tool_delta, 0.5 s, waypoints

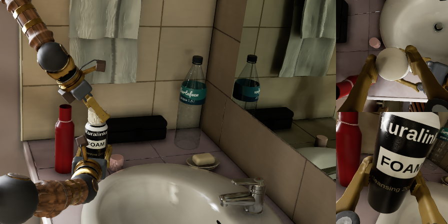R -135 658 1236, 1 2 100, 100 0 -1, 57. L -133 540 1234, 52 78 33, 54 -1 -84, 45. Camera 790, 4 39 92, 99 -10 0

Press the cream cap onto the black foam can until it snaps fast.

R501500500500500500490 L491499512500500500490
